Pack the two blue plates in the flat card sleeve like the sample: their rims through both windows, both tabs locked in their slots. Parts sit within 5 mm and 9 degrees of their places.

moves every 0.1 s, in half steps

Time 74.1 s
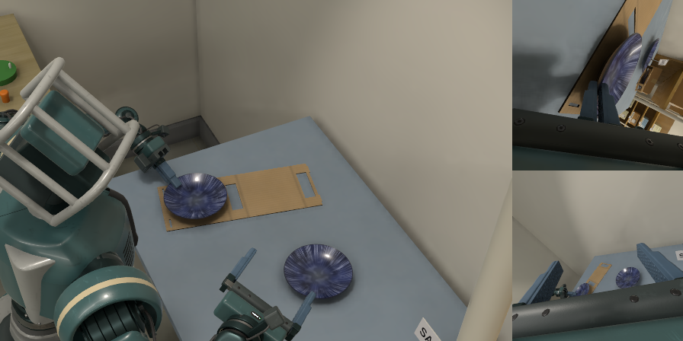C544 R518760458544509589581538456110e484828398 L457867610562556445542417463004e357819609

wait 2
L498496499
L497494501
L495496502
L489504504
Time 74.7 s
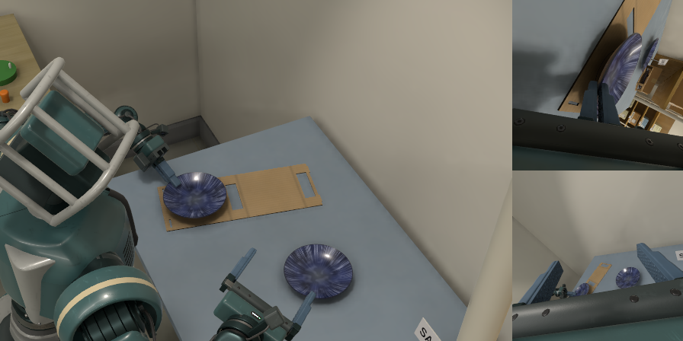C544 R518760458544509589581538456110e484828398 L456866611562556445542417463004e357819609

L490508502
L497508501500500500510
L502504501500500500509
hold
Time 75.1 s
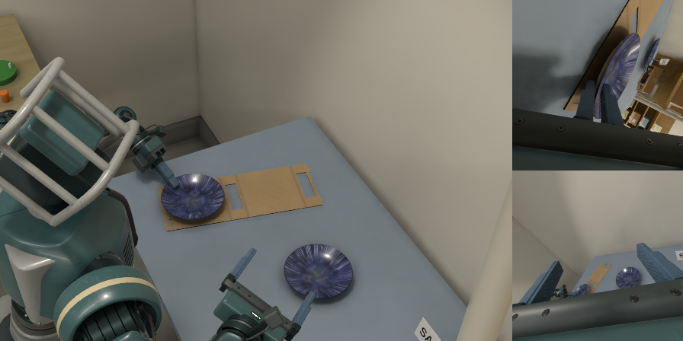C544 R518760458544509589581538456110e484828398 L455867611562556445542417463013e357819608

hold
L497504501
L494500504
L489496508
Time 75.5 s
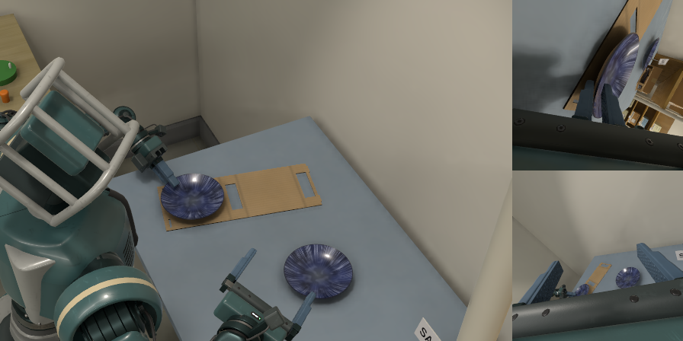C544 R518760458544509589581538456110e484828398 L455867611562556445542417463013e356819608

L485490513
L484486514
L485488513
L488490510
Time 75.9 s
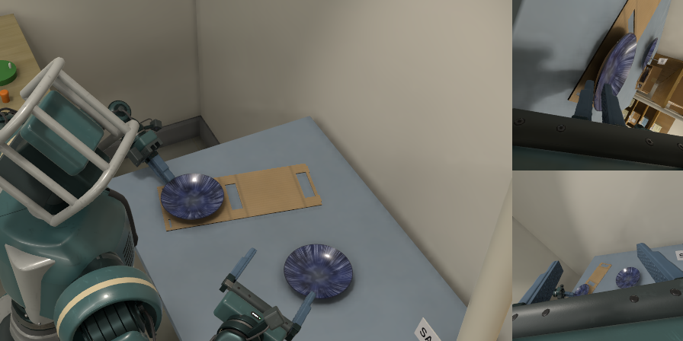C544 R518760458544509589581538456110e484828398 L452865614562556445542417463013e355817608

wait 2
L500500500
hold
L500500500500500500511
L504496497
